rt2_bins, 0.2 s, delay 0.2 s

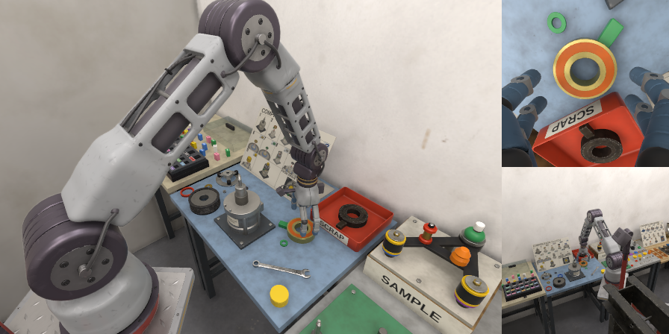R 621 -407 67, 1 0 -100, 99 17 1, 101, tips 19 -59 147, 18 59 147, -18 58 147, -18 -58 147. Base. Camera -16 -313 709, 82 9 -56, 7 -100 -6

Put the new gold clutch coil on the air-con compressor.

0 128 129 125 128 128 128 49 128 128 128 128 128 128 128 128 128 128 128 128 128 128 128
